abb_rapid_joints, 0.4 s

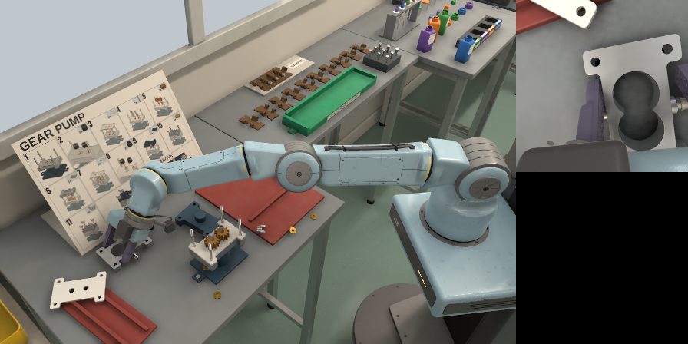R joints 8 83 23 21 -9 62 -73, 874 15 19, 44 40 -80, 68 -74 0, 61. Torso joints 532. Base. Camera 641 688 884, -9 -73 -68, -99 12 0
MoveAbsJ [8.5,83.2,22.7,20.6,-9.5,62.5,-73.0], vmax, fine, tool0;
g_MoveTo 61.3;
Set_torso [532.1];
Set_base [0.0,0.0,0.0];

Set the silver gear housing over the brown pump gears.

MoveAbsJ [8.4,83.2,22.7,20.3,-9.5,62.7,-73.1], vmax, fine, tool0;
g_MoveTo 21.3;
Set_base [-0.1,0.0,0.0];
